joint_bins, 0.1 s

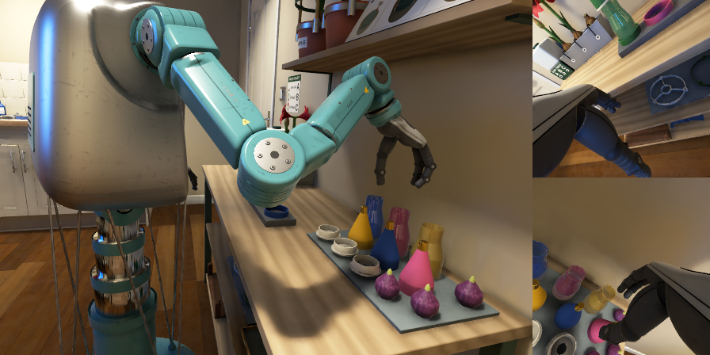R joints 11 46 19 115 29 -96 34, 434 -505 227, 0 0 -100, 81 -59 0, 62, tips 15 8 125, 21 85 125, 4 85 125. L joints -25 47 -12 127 6 -52 44, 311 302 18, 0 0 -100, -100 0 0, 96, tips 15 12 123, 21 -106 124, 4 -106 125. Torso joints 333. Base. Camera -186 -795 368, 63 74 -24, 77 -64 5

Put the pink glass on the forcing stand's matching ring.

142 126 113 117 124 132 128 164 128 128 128 128 128 128 128 128 128 128 128 128 128 128 128 128 255 128 128 128 128 128 128 128 128 128 128 128 128 128
